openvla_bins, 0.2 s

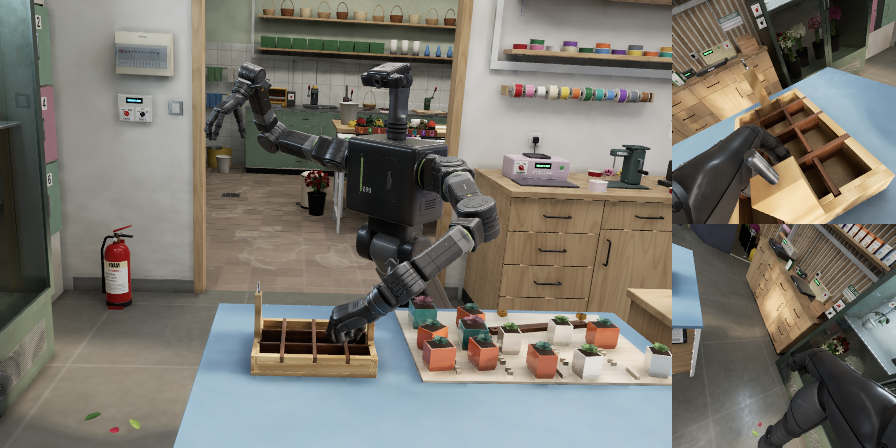R -352 -289 1989, -5 97 25, -71 14 -69, 96, tips 15 -12 123, 21 106 124, 4 106 125, -13 107 122, -28 104 102. L 20 270 1395, -11 85 52, 99 11 4, 8, tips 15 -34 124, 23 -57 126, 6 -57 125, -10 -43 57, -22 -41 52. Base. Camera 657, 5 -97 -26

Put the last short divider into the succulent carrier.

128 128 128 128 128 128 255 128 128 128 128 128 128 128 128 128 128 128 128 128 128 128 135 113 120 126 125 128 36 128 129 128 128 126 128 128 126 128 128 128 129 128 128 128 128 128 128
